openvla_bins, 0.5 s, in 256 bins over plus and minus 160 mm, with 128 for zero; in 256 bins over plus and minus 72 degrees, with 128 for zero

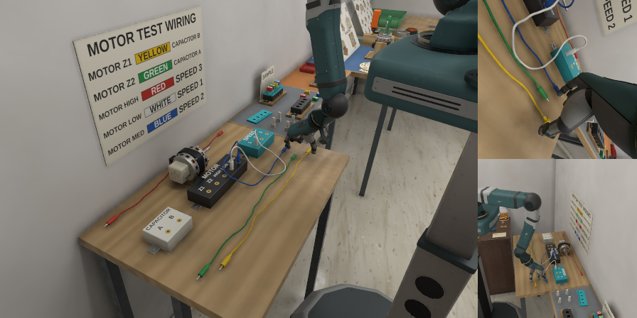R 214 -37 1169, 21 62 75, -89 -20 42, 50, tips 15 2 125, 15 92 125, 6 43 74. Camera 1492, 0 -83 -56

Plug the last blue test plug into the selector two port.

118 128 134 128 126 127 131 128 128 128 128 128 128 128 128 128
